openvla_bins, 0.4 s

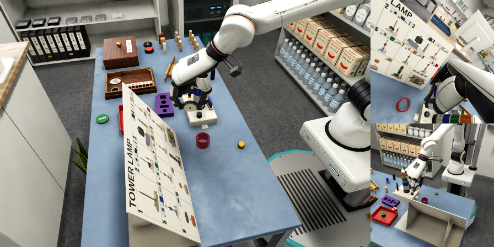R 16 -63 818, 5 64 76, -100 2 5, 25, tips 21 35 176, 22 98 178, 9 64 89, -15 60 80, -31 59 73. Base. Camera 710, -2 -70 -71

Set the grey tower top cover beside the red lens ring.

148 167 114 182 115 123 18 128 128 128 128 128 128 128 128 128 128 128 128 128 128 128 128 128 128
